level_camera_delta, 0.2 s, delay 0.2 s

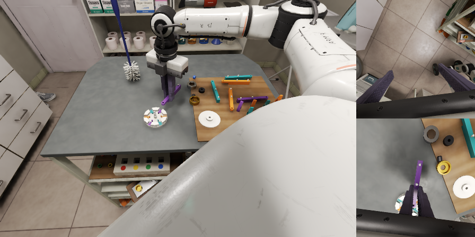R -34 414 454, 1 100 0, 86 -1 -50, 11. L -572 252 -166, 0 100 0, 74 0 67, 128. Base. Head -42 50. Camera 474, 0 77 64, 100 0 0

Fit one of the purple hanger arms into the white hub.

R476522495501494501489 L500500500 B500500500 E501500
